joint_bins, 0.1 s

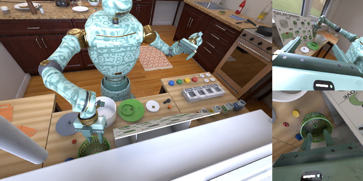R joints 104 27 -79 64 -138 102 -154, 715 -218 914, 29 0 -96, 37 92 11, 41. L joints 4 50 53 125 -74 88 -54, 395 338 1084, 48 -87 -7, -86 -49 14, 110. Torso joints 196. Camera 934 -152 1459, -61 26 -75, 31 95 8

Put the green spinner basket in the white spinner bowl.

129 125 121 124 131 124 126 94 128 128 128 128 128 128 128 255 128
